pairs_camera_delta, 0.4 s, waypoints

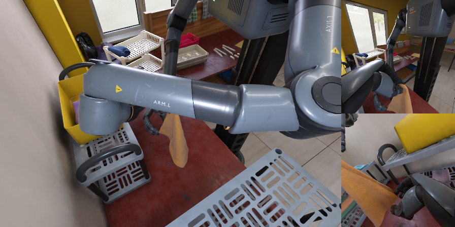R -39 62 698, 57 80 -18, -81 51 -29, 28, tips 17 25 123, 26 69 125, 6 69 125, -15 70 121. L -8 -19 497, 63 38 68, 9 83 -55, 0, tips 15 -39 124, 24 -52 126, 6 -45 123, -13 -47 121. Base. Camera 743, -3 -66 -75

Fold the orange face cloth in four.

R: position x=+15 y=+4 z=-10 grip=-1 thumb thumb_x=+0 thumb_y=+0 thumb_z=+0 index index_x=+0 index_y=+0 index_z=+0 middle middle_x=+0 middle_y=+1 middle_z=+0 ring ring_x=+0 ring_y=+0 ring_z=+0 | L: position x=+0 y=+0 z=+0 thumb thumb_x=+4 thumb_y=-21 thumb_z=-8 index index_x=-1 index_y=+15 index_z=-6 middle middle_x=+0 middle_y=+2 middle_z=-1 ring ring_x=+0 ring_y=+0 ring_z=+0 | base forward=+0 left=+0 turn_left=+0.0
